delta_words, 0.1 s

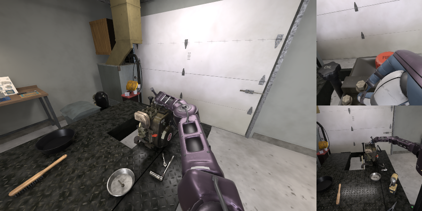R -17 348 778, -55 63 55, 71 0 71, 0, tips 13 31 104, 13 46 106, 5 36 57, -8 34 51, -18 34 46. Base. Head -57 26. Camera 686, 0 44 90, 100 0 0

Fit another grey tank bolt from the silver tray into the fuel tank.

R down 1 away 1 open 1t501506498i501494498m500500500r500500500l501500499 E500501
